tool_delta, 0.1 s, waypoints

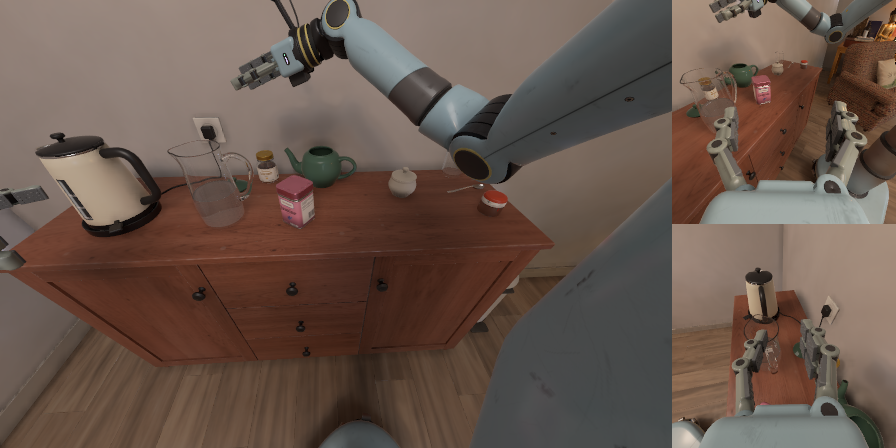R -197 81 557, -92 35 16, 14 -7 99, 44. L -374 173 213, 83 14 53, 54 0 -84, 104. Camera 1221, 0 66 76, 100 0 0

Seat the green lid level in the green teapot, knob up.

R537531533500482505499 L500501500500501500500
